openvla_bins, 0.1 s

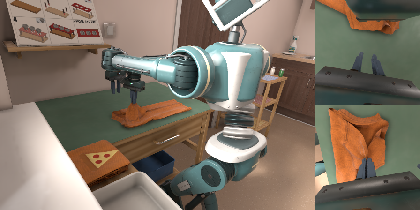R -131 -21 1129, -7 92 40, -87 -25 42, 4. L -241 -81 1185, -7 93 37, -67 23 -70, 26. Base. Camera 516, 7 -92 -39

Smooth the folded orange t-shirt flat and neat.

130 127 125 131 129 132 12 131 129 128 128 119 122 60 128 128 128
